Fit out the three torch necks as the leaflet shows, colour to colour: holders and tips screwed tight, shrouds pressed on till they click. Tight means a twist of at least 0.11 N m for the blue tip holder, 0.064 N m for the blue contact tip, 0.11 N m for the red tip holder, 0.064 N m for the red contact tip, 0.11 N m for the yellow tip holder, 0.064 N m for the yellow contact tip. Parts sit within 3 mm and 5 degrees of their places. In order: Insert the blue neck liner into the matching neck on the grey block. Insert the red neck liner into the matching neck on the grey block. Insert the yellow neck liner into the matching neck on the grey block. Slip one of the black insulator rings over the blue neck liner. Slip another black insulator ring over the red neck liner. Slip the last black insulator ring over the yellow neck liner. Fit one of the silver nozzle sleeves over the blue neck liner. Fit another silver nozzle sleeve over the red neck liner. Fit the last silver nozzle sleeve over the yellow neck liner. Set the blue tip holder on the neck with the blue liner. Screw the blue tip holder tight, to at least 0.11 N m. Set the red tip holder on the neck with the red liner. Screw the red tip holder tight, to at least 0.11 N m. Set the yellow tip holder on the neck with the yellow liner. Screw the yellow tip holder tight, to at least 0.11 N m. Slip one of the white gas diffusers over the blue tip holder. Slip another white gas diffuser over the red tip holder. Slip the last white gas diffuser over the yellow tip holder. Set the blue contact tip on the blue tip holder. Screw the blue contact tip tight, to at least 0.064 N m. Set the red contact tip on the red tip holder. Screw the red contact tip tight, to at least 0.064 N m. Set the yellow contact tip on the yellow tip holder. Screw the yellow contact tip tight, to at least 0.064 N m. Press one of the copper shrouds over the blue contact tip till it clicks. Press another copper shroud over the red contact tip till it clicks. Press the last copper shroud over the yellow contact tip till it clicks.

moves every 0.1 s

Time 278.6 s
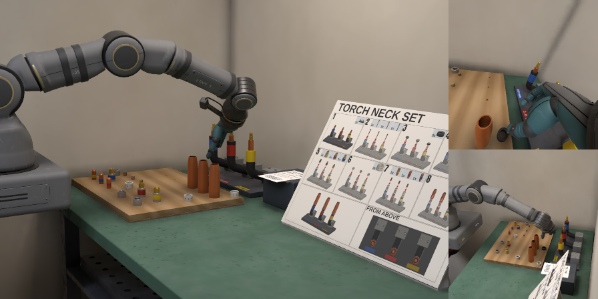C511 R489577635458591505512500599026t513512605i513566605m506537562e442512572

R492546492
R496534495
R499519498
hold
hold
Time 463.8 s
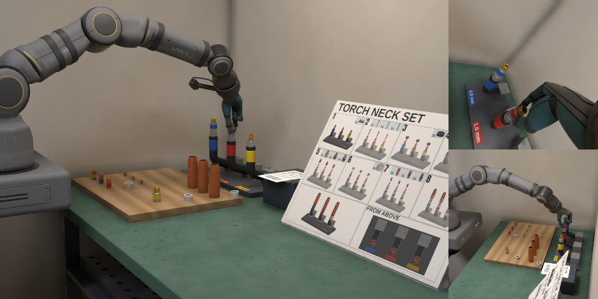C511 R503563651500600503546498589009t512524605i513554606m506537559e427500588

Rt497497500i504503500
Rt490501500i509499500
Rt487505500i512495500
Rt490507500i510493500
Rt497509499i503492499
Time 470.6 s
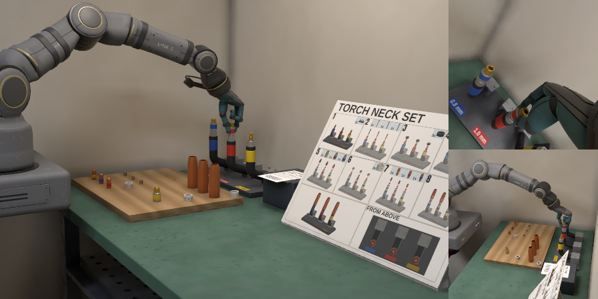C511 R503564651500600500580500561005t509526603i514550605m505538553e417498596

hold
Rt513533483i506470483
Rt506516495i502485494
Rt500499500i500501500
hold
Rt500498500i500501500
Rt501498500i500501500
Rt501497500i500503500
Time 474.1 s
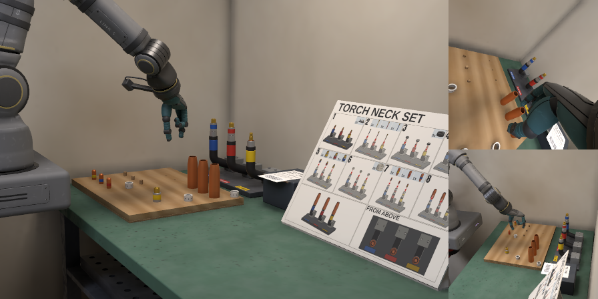C511 R467563603500600501547499588025t512513605i512565606m505536563e399468561

R472547462500490500500e510503502
R477551468
R482552475499496500500
R490545484
R495534492
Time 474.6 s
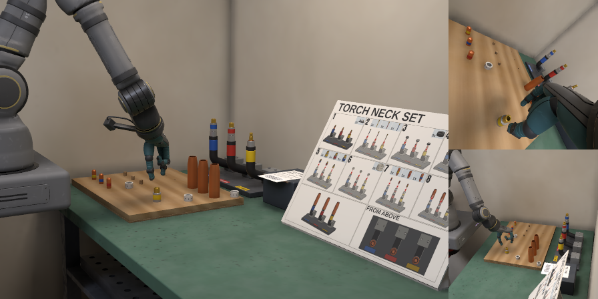C511 R459583592500600500540500592025t512513605i512565606m505536563e407471564

R499520497
hold
hold
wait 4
R501499501
hold
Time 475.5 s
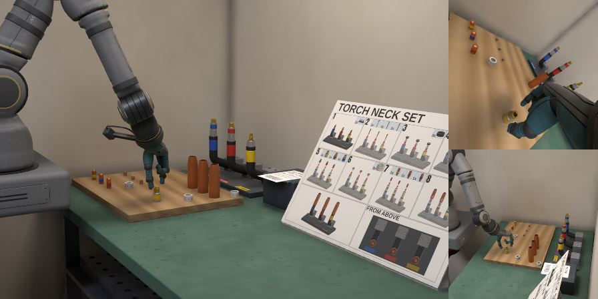C511 R458587592500600500540500592025t512513605i512565606m505536563e410473566

hold
hold
R501507500t500504500i500497500
R501514501t500506500i500494500
R501519501
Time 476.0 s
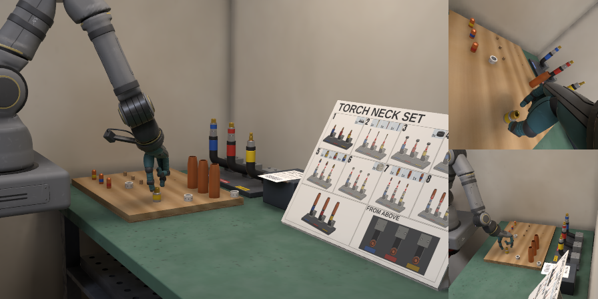C511 R459589592500600500540500592019t512517605i513562606m505536563e412474567

R500518501t500505500i500494500
R500513500t500504500i500494500
R500509500t500504500i500494500
Rt500504500i500494500
Rt500505500i500494500
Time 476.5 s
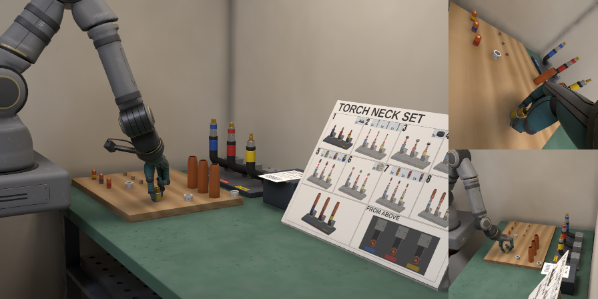C511 R459594592500600500540500592010t513523605i513554606m505536563e416477569

Ri501494500
Rt500499500
Rt500504499i501494498m500500499
Rt501509498i501491497m500500498
Rt501513496i501489496m500500497
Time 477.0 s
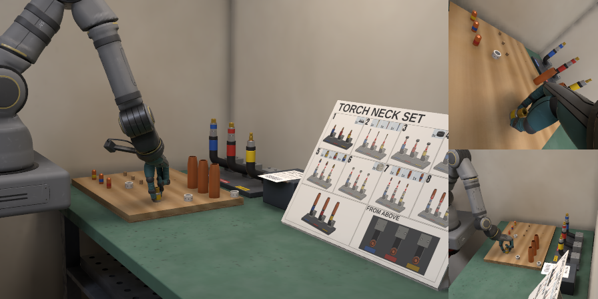C511 R459594593500600500540500592008t513523605i513550606m506536561e416477569

hold
Rt501514496i502489496m500500497
R501498500t501512497m500500497
R501492500
R501482500
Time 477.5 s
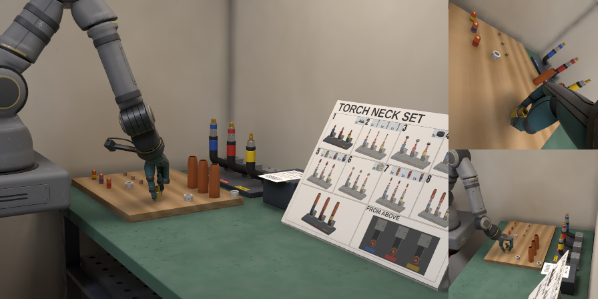C511 R459593593500600500540500592007t513524604i513550605m506536557e416477569

R505469503m500500497
R510457506500501501500
R520451513500502501500
R528449518m500500498
R536452524500502500500
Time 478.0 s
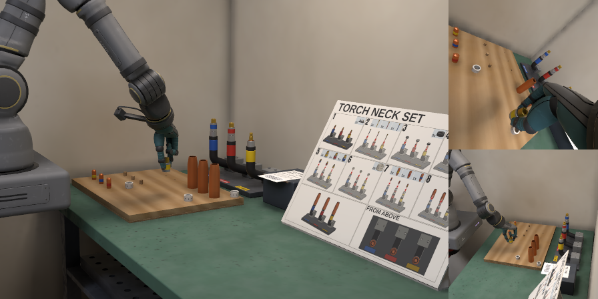C511 R464577596500600500541500591007t513524604i513550605m506536555e406470564

R540455527500503500500
R544459529t502512497m500501499
R546463530500503500500
R547467532500503500500
R548469533
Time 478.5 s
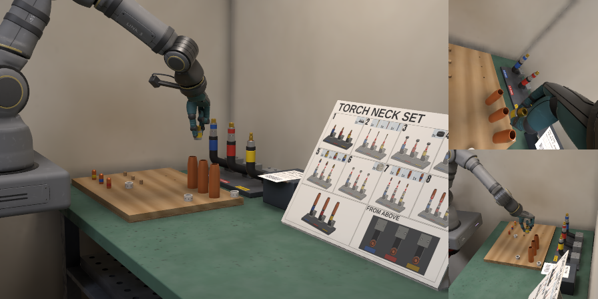C511 R484558610499600500545501589007t513524605i513550605m506537553e408473568

R549472534501503499500e523522526
R551475534
R552480535501502499500
R553486535501502500500
R549497533
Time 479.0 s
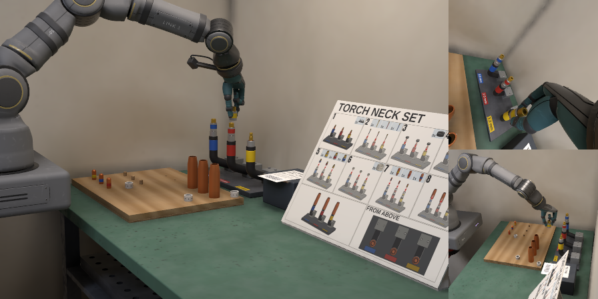C511 R506549624499600500548501588007t513524605i513550605m506537553e421485579

R542507528
R528517519501501499500
R516521510
R507518504
R503512501
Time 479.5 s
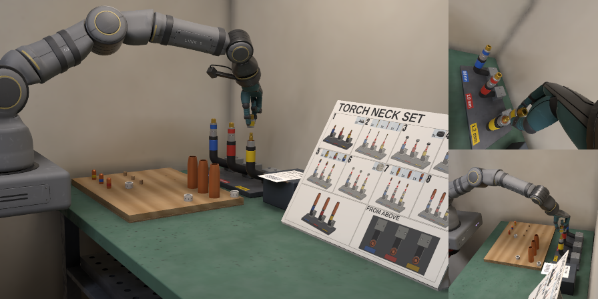C511 R515555631499600500548500588007t513524605i513550605m506537553e432500582

R501506500
hold
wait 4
R500499499
R499499498
hold
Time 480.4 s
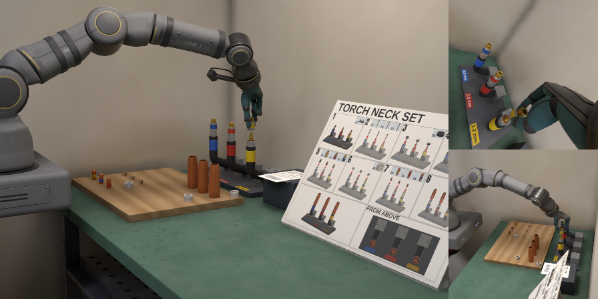C511 R516557631500600500549500587007t513524605i513550605m506537553e432500582

hold
hold
hold
R501500500
hold
R501501499
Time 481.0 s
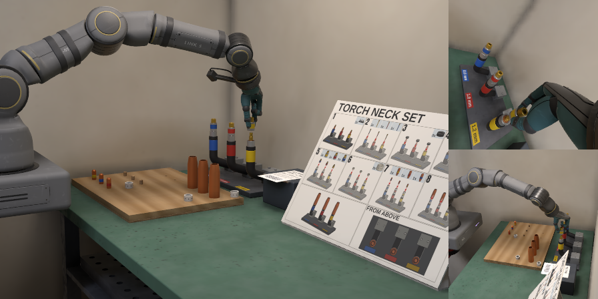C511 R516557631500600500549500587007t513524605i513550605m506537553e432500582

R501502499
hold
R500503499
R500503499
R500503500
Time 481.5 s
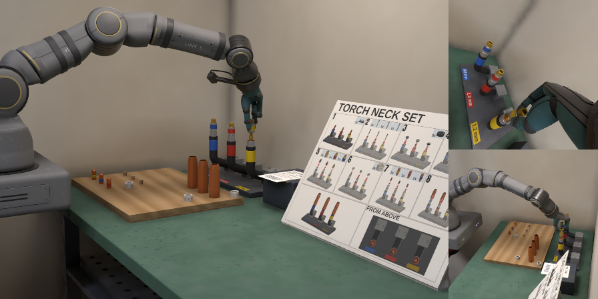C511 R516558631500600500549500587007t513524605i513550605m506537553e432501582

R500502500
R500502500
R500503499
R500503499
R500504499
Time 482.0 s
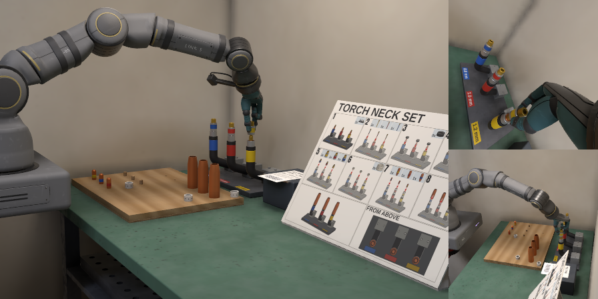C511 R516560631500600500549500587007t513524605i513550605m506537553e432501582

R500504500
R500504500
R500503500
R500503499
R500503499
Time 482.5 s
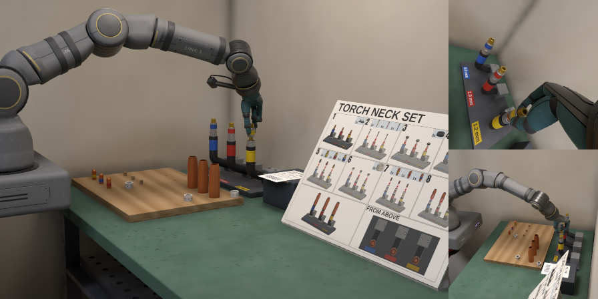C511 R516561631500600500549500587007t513524605i513550605m506537553e432501582

R500504499
R500504500
R500499500
hold
hold
